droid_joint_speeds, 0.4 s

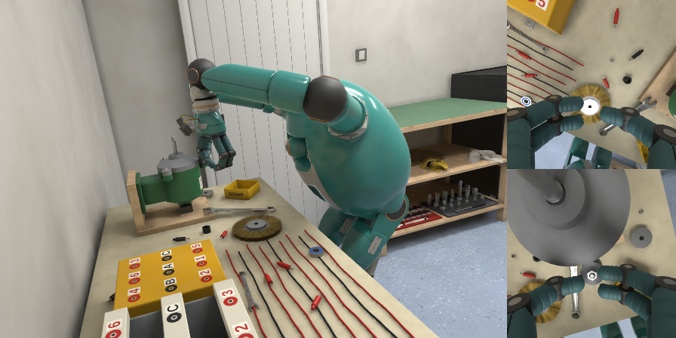R joints 130 43 -73 97 100 -95 -169, 481 8 983, 13 -1 -99, -31 -95 -3, 14, tips 0 -16 129, 12 15 130, -12 14 130. L joints 123 83 -71 102 -71 103 -16, 489 277 1018, 0 0 -100, 42 -91 0, 17, tips 0 18 130, 12 -17 131, -12 -16 131. Torso joints 378. Base. Camera 631 1170 1282, -25 -92 -29, -95 29 -12

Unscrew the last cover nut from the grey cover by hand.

[0.08, -0.01, -0.09, -0.07, 0.07, 0.05, 1.76, 0.89, 0.000, 0.000, 0.000, 0.000, 0.000, 0.000, 0.000, 0.000, 0.000, 0.01, 0.00, 0.00, 0.00, 0.00, 0.01, 0.00, 0.87, 0.000, 0.000, 0.000, 0.000, 0.000, 0.000, 0.000, 0.000, 0.000, -0.002, 0.000, 0.000, 0.000]
